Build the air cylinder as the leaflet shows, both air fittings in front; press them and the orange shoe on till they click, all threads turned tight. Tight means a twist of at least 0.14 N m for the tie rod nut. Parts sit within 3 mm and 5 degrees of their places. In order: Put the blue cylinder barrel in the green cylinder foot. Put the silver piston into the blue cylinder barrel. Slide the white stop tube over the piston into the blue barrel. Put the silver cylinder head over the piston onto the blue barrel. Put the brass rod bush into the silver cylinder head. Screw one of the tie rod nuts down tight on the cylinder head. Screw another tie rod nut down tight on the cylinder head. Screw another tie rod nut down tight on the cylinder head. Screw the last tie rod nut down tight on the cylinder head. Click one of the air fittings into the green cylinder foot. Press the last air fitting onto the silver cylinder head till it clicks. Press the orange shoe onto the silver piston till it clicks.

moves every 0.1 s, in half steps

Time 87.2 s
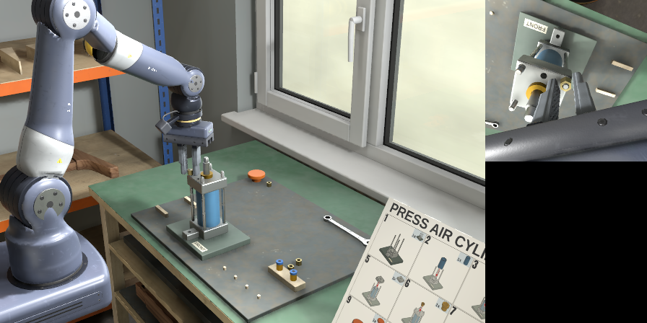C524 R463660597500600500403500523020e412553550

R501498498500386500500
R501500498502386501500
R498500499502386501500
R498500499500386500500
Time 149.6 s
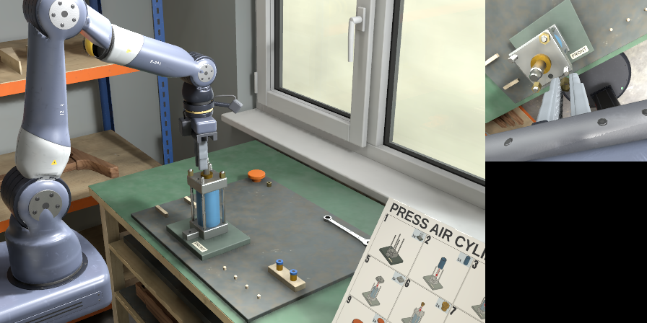C524 R471650585500600499535499406012e410551544

hold
R500512500
R501522498
R501524498
R501522498
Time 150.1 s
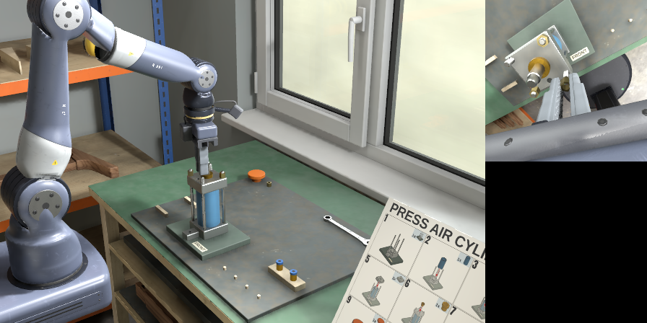C524 R471654585500600499535499406012e412552545

R500518500
R500514500
R499514497
R501516498501508498500
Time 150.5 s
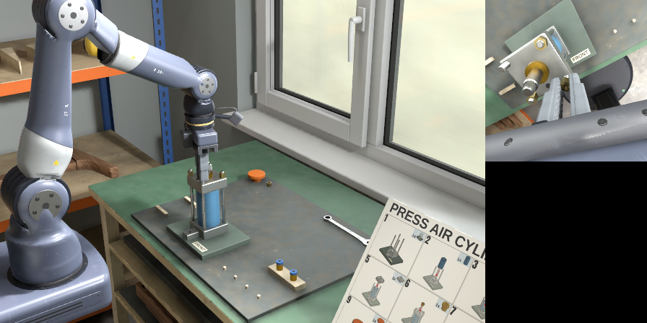C524 R471658586500600499535499406012e413552546

R501510498501550498500
R501502498500592500500
R501502498500612500500
R501502498500618500500
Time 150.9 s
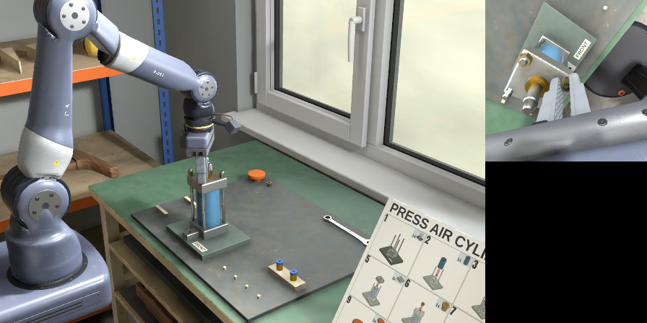C524 R471659585501600499478500403012e414552547

R500502500500620500500
R500502500500618500500
R500502500500616500500
R500502500501616498500
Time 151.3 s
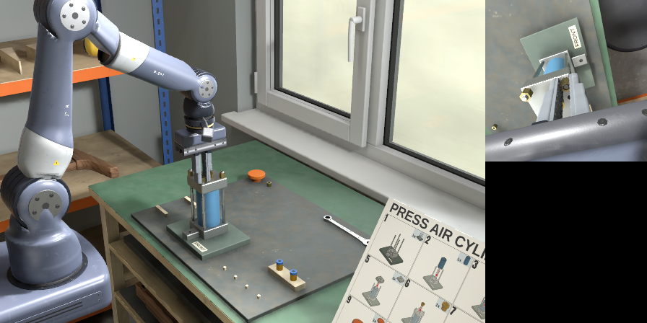C524 R471659585500600499410500457012e414552547

R500502500501618498500
R500502500500620500500
R500502500502618501500
R500500500502618501500
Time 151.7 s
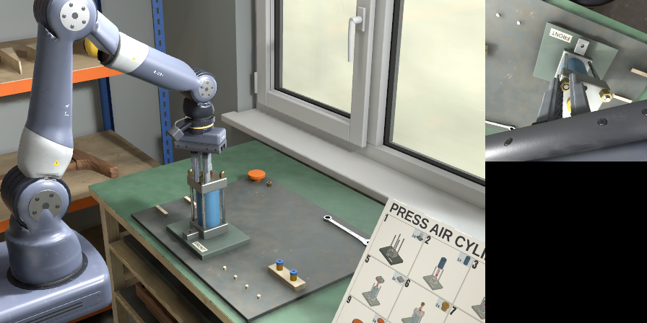C524 R471659585501600500410501543012e414552547

R500500500500618500500
R500500500500618500500
R500500500500616500500
R500500500500616500500
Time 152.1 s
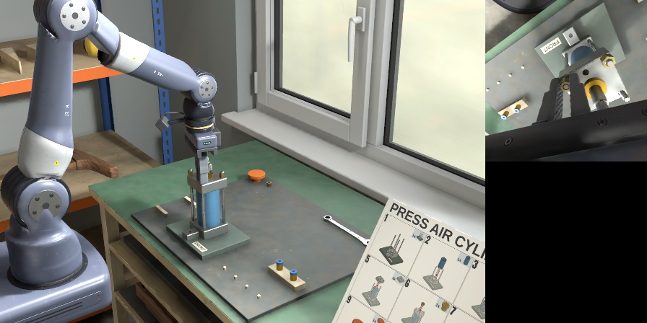C524 R471659585500600499477501597012e414552547

R500500500501618498500
R500500500501618498500
R500500500500618500500
R501500498500616500500
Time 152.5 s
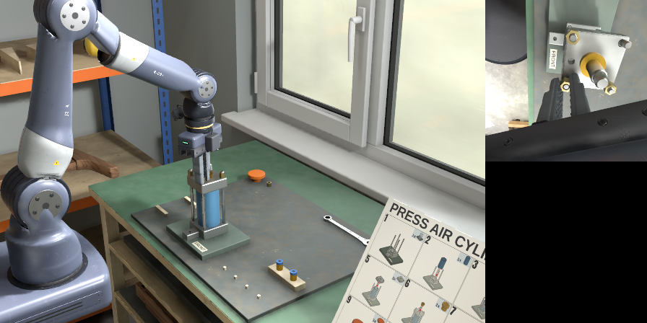C524 R471659586500600499562500578012e414552547

R501500498501616498500
R501500498500618500500
R501500498500618500500
R501500498501616498500
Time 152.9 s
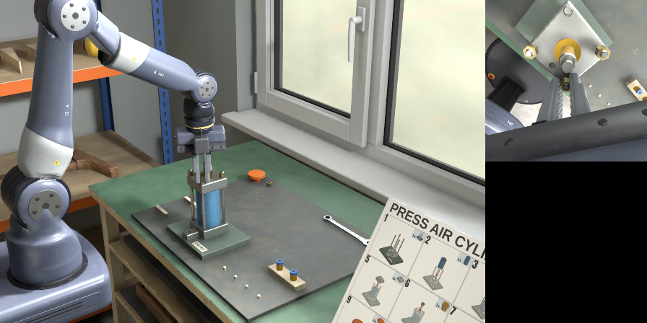C524 R471659586500600499600500501012e414552547

R501500498501616498500
R501500498500610500500
R501500498500568500500
hold
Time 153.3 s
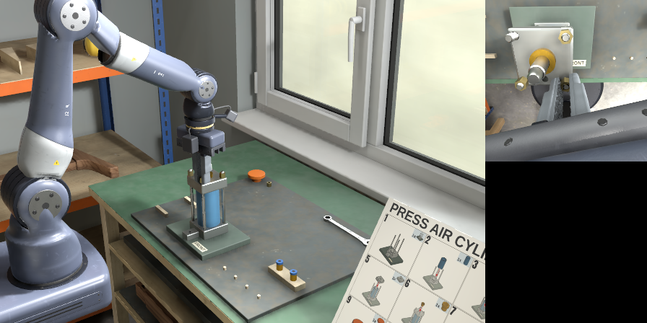C524 R471660586500600500575499434012e414552547

R501500498500504500500
hold
hold
R501500498500500500510
R501500498500500500508
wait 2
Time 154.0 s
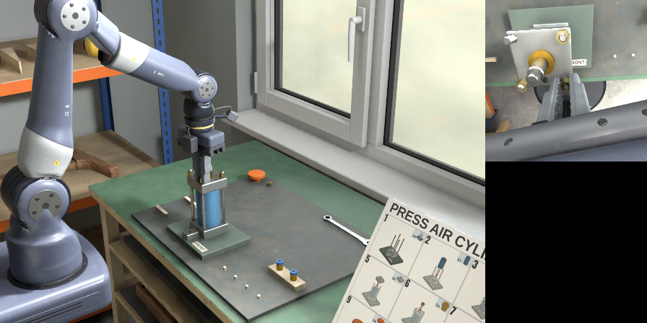C524 R471660586500600500574499433012e414552547

hold
hold
R500498500500492500500
R500498500500452500500
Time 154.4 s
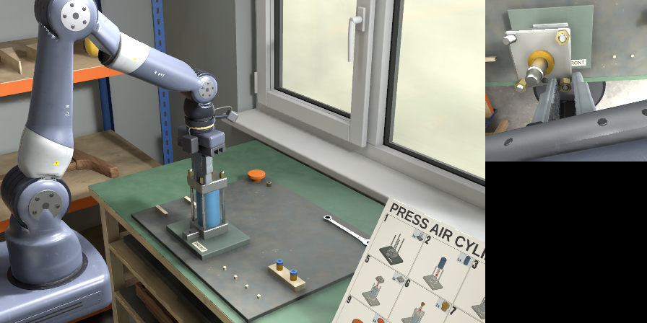C524 R471660586500600500575499434020e414552547

R498500499500408500500
R499500497500388500500
R501500498500386500500
R500500500500386500500
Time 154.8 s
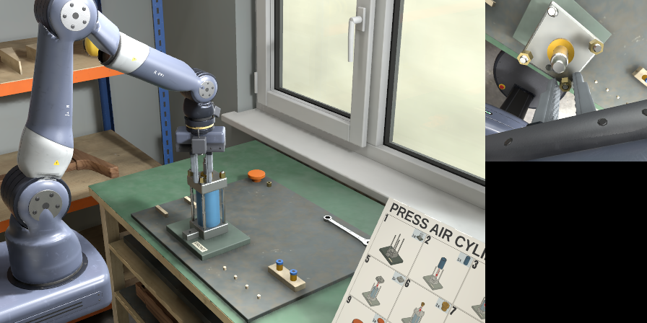C524 R471660585501600499600499506020e414552547

R498498499500386500500
R499498497500386500500
R501500498500386500500
R501500498500388500500
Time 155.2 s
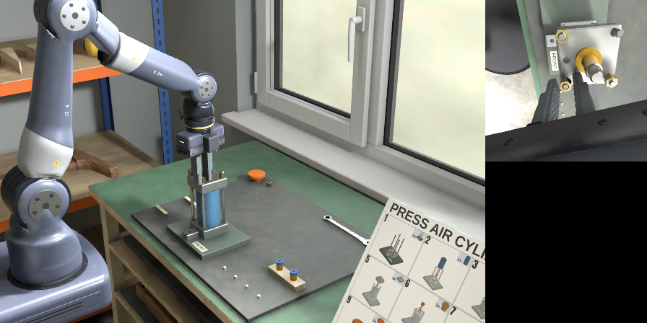C524 R471660586501600499560500580020e414552547

R500498500500386500500
R498498499500384500500
R498500499500384500500
R501500498500386500500
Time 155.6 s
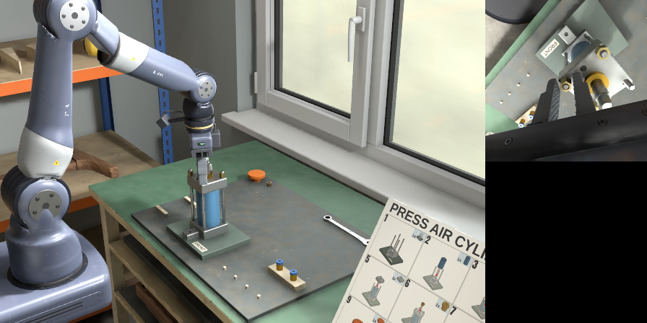C524 R471660586501600500477500597020e414552547

R501500498499386502500
R501498498499386502500
R500498500500386500500
R498500499501384498500
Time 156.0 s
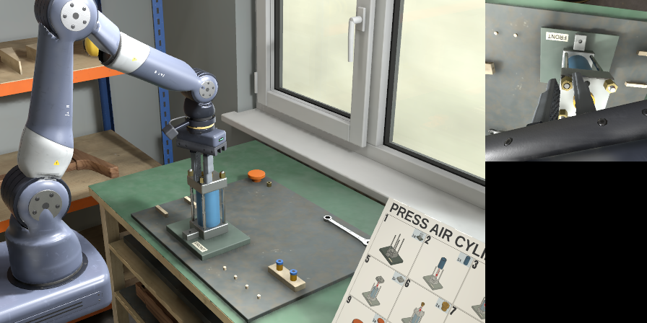C524 R471659586500600500411500545020e414552547

R498500499500386500500
R501500498500386500500
R501500498500386500500
R499498497500384500500
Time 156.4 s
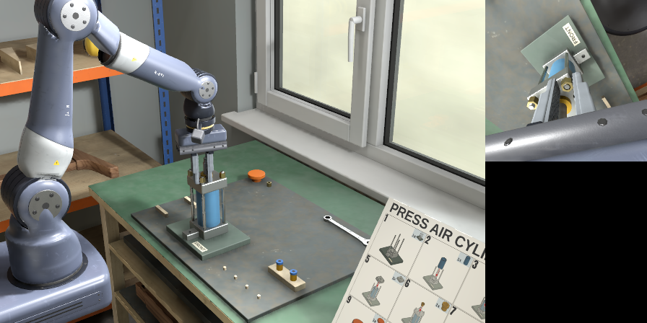C524 R471660585500600500408500460020e414552547

R500498500500386500500
R500500500500386500500
R498500499500392500500
R499500497501432498500
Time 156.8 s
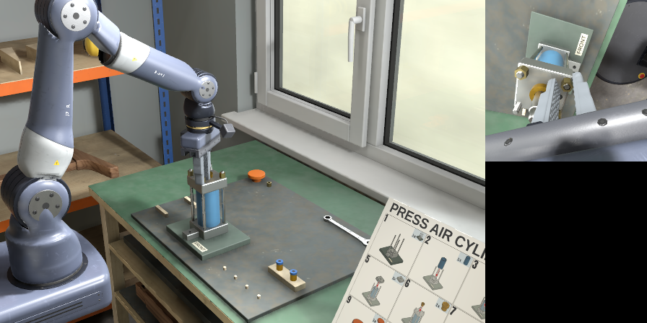C524 R471660586500600499469500405020e414552547

hold
R501498498500498500500
hold
hold
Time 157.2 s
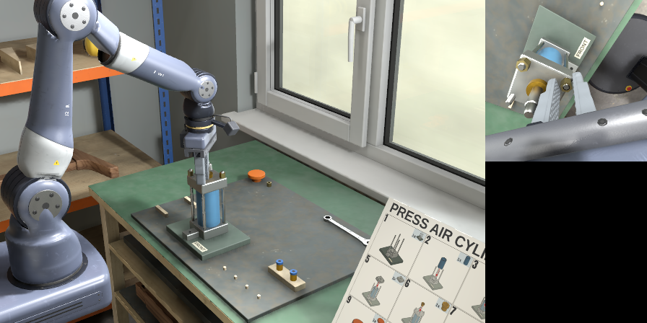C524 R471659585501600500479500402020e414552547

R500500500500500500480
hold
hold
hold
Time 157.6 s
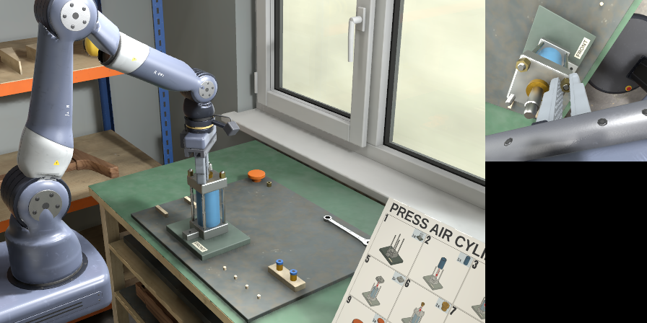C524 R471660585501600499479500402012e414552547

R498500499500508500500
R498500499500548500500
R500500500500592500500
R500500500500612500500
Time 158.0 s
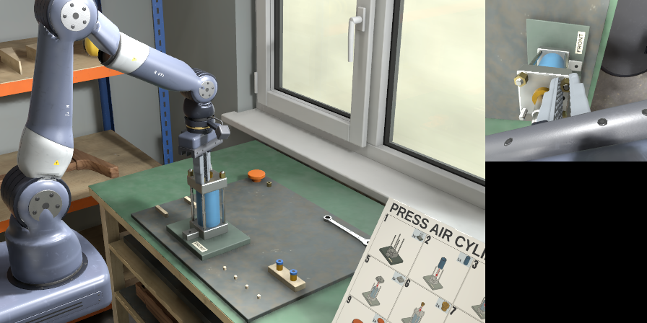C524 R471660585500600499437500422012e414552547

R500500500501616498500
R500500500501616498500
R500500500500614500500
R500500500502616501500
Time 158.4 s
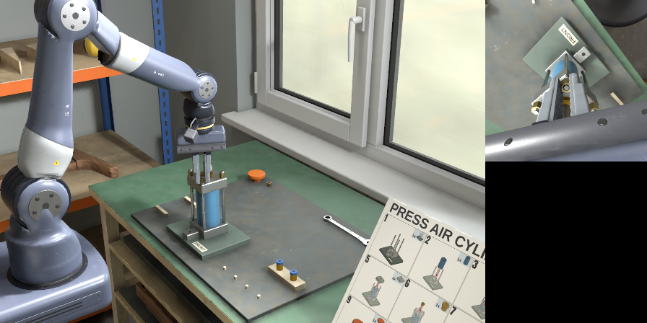C524 R471660585500600499400500498012e414552547

R502500501501616498500
R502500501500616500500
R502500501503614499500
R502500501501616498500
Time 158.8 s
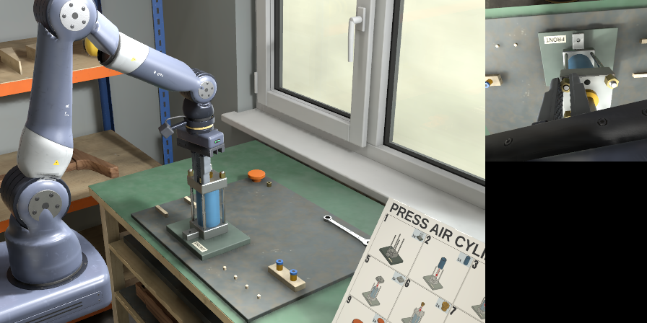C524 R470660585500600499435501576012e414552547

R502500501500616500500
R502500501501614498500
R503500499501616498500
R503500499500614500500
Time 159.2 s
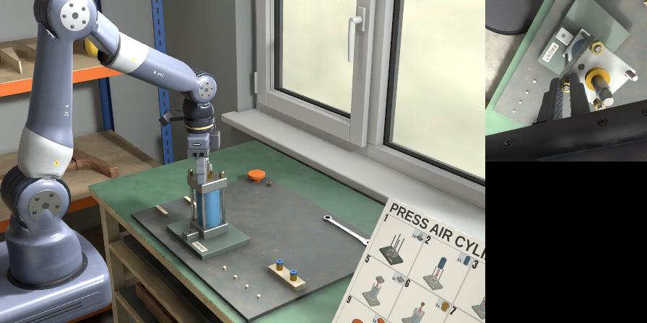C524 R470660586500600500516500599012e414552547

R503500499500614500500
R503500499501614498500
R503500499501614498500
R503500499500616500500
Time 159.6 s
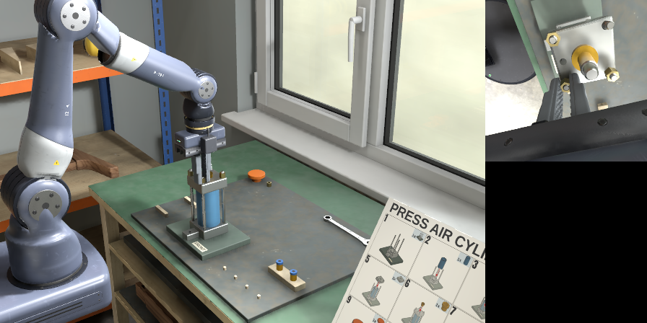C524 R471660586500600500586500552012e414552547

R503500497500614500500
R501500496501616498500
R501500496501616498500
R501500498500614500500
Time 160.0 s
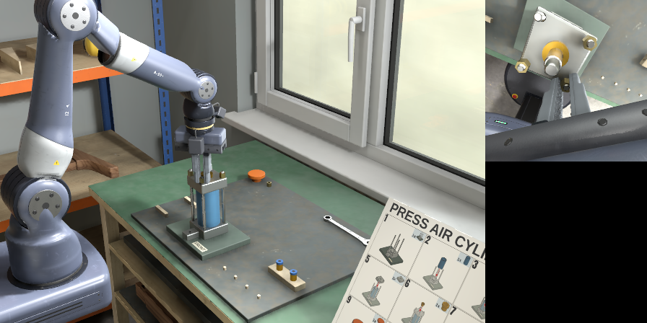C524 R471660586501600500594499467012e414552547

R501500498500606500500
R501500498500566500500
R501500498500524500500
hold
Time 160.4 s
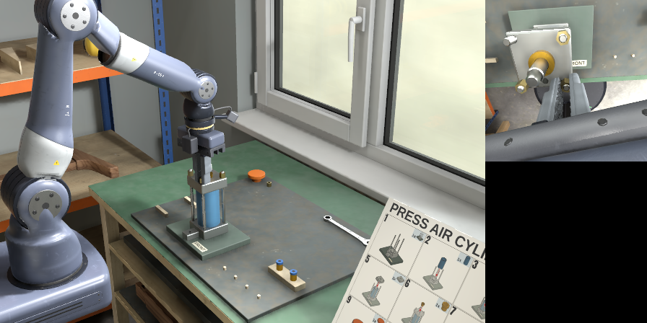C524 R471660586501600500574499432012e414552547

hold
R499498497500500500510
R499498497500500500508
hold
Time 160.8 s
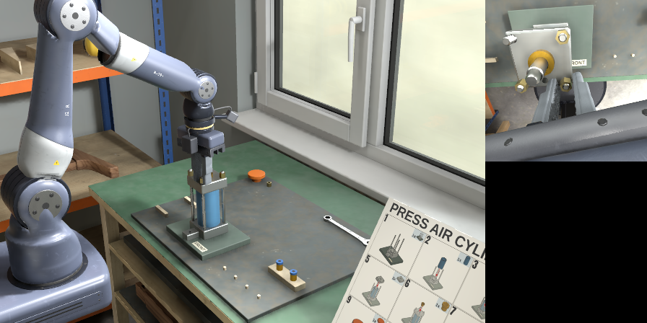C524 R471660586501600500574499432020e414552547

R501500498
R501500498500492500500
R500500500500452500500
R500500500500408500500
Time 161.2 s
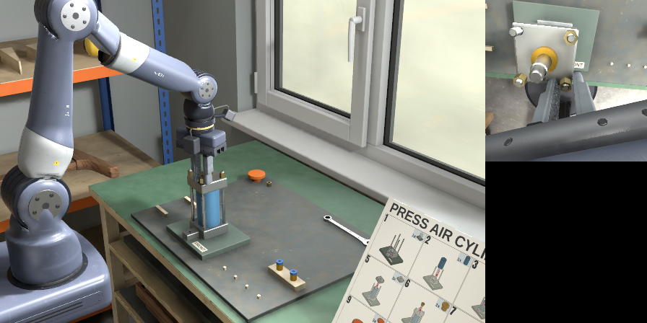C524 R471660586501600500588499453020e414552547

R500500500500390500500
R499498497500386500500
R499498497500386500500
R499500497500386500500
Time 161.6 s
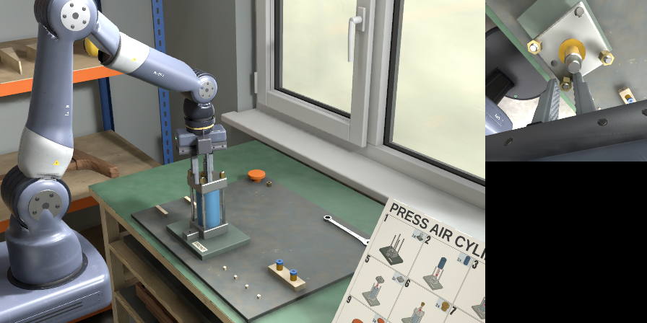C524 R471660585501600500593500537020e414552547

R500500500500384500500
R500500500500384500500
R500498500500384500500
R499498497500386500500
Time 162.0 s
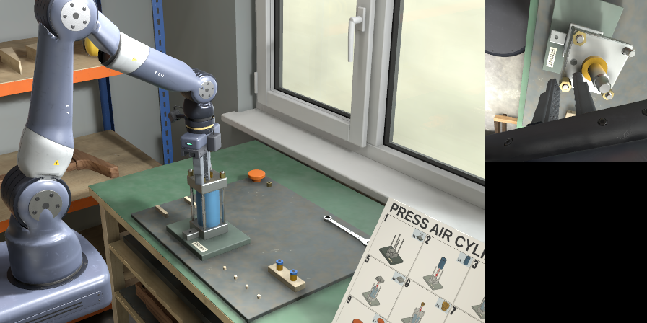C524 R471660586501600500531500595020e414552547

R501500498500386500500
R501500498500386500500
R500500500500386500500
R498498499500386500500
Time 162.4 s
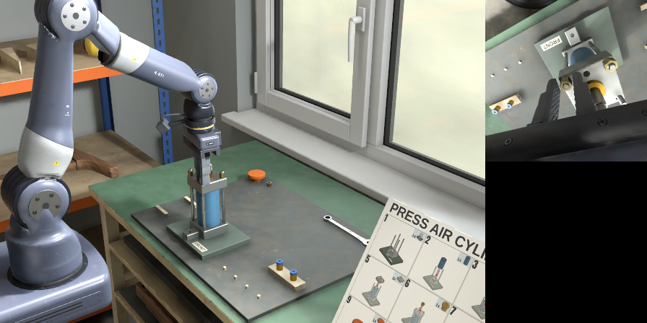C524 R471660586501600500447501585020e414552547

R498498499500386500500
R499500497500386500500
R501500498500386500500
R501500498500386500500
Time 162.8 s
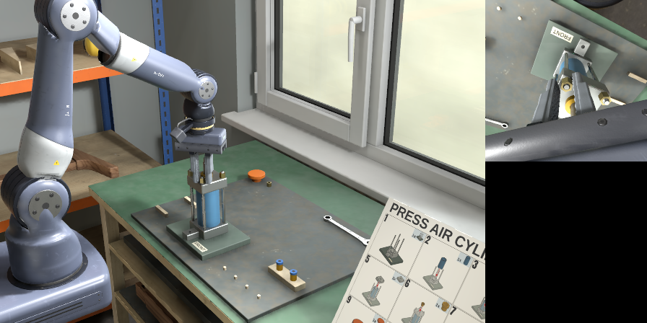C524 R471660586501600500401501515020e414552547

R500498500500384500500
R500498500500384500500
R500500500500386500500
R499500497500386500500
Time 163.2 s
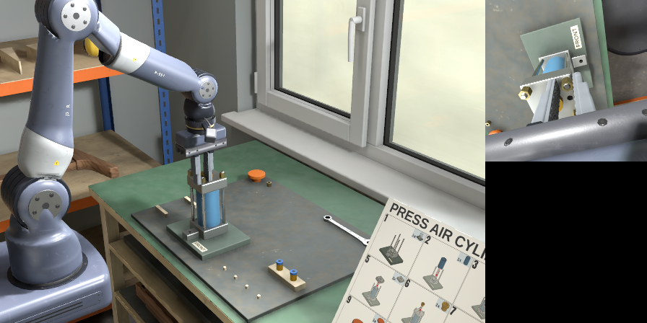C524 R471660586500600500425500433020e414553547

R499500497501386498500
R499500497501392498500
R500498500500434500500
R500498500500478500500
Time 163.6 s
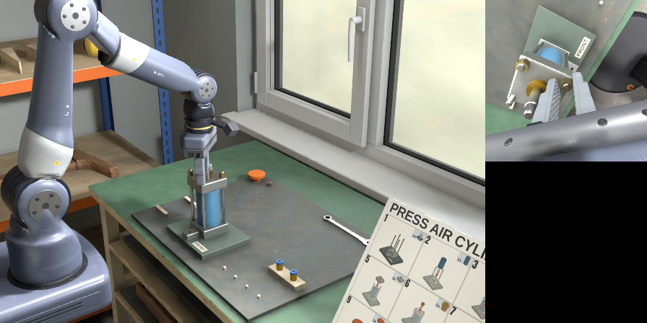C524 R471660586501600500478500402020e414552547

hold
hold
R501500498500500500480
hold
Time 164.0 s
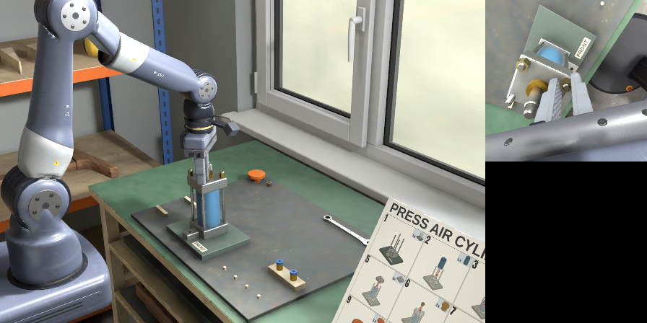C524 R471660585501600500479500402013e414552547

hold
hold
R500498500500508500500
R500498500500550500500
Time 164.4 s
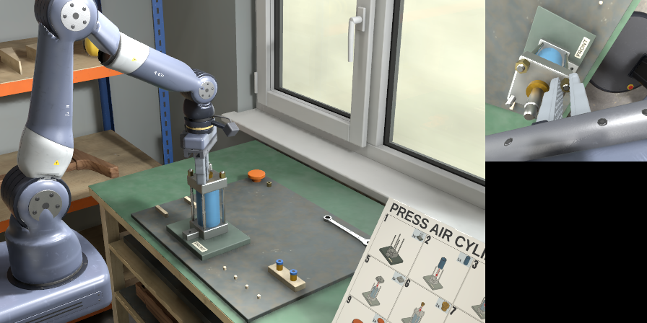C524 R471660585501600500471500404012e414552547

R500498500500592500500
R500498500500610500500
R500498500500616500500
R500498500500616500500
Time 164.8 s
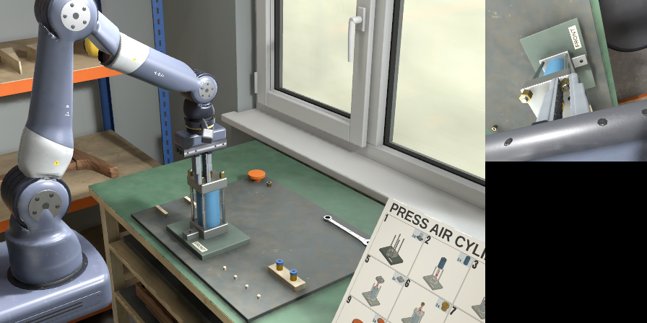C524 R471660585501600499410500456012e414552547

R500498500500614500500
R500498500500616500500
R500498500501616498500
R502498501501616498500
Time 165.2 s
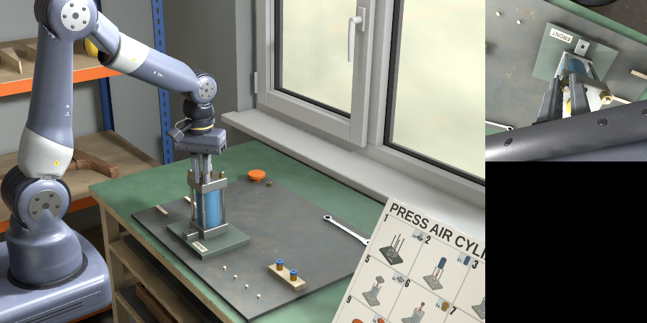C524 R471660585501600499409501542012e414552547

R502498501500616500500
R502498501501614498500
R502498501501614498500
R502498501501614498500
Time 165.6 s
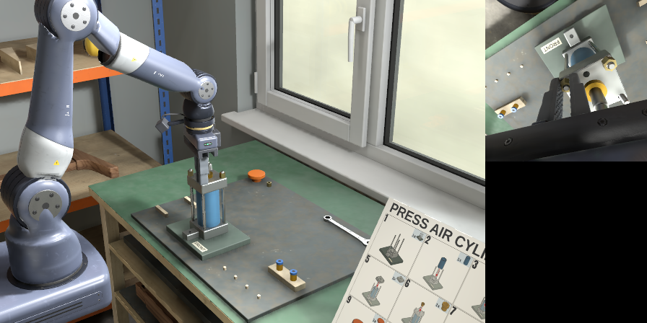C524 R470660585500600499473501596012e414552547

R503498499501614498500
R503498499501614498500
R503498499501616498500
R503498499501616498500
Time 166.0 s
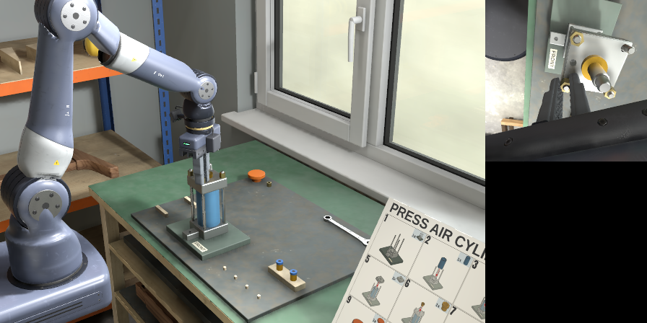C524 R470660586500600500557500582012e414552547

R503498499501616498500
R503498499500614500500
R503498499500614500500
R501498498500614500500
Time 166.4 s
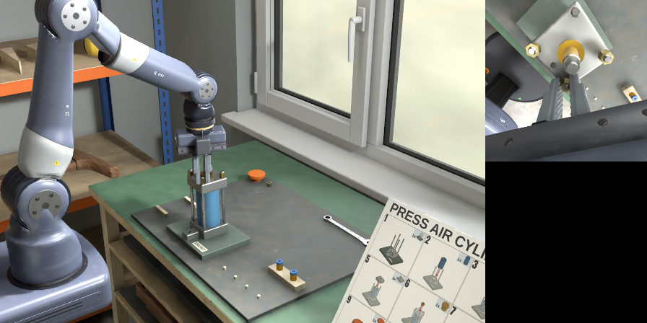C524 R471660586500600500600500510012e414553547

R501498498500616500500
R501498498500616500500
R501498498500606500500
R501498498500566500500
